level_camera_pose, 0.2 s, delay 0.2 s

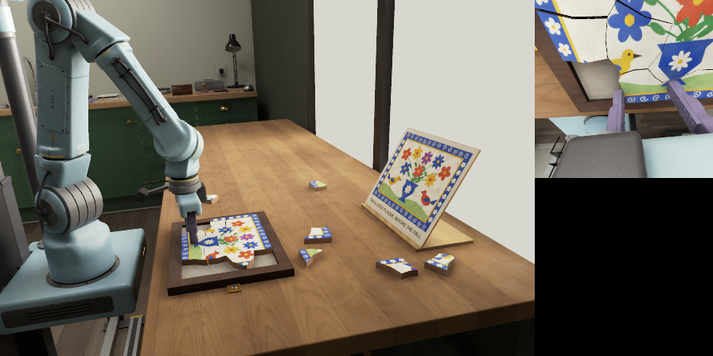R -193 361 799, 0 100 0, 32 0 -95, 55. Base. Camera 397, -2 30 95, 100 5 0
R452590450500600500532500405055 B500500500

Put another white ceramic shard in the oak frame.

R453587450500600500532500405059
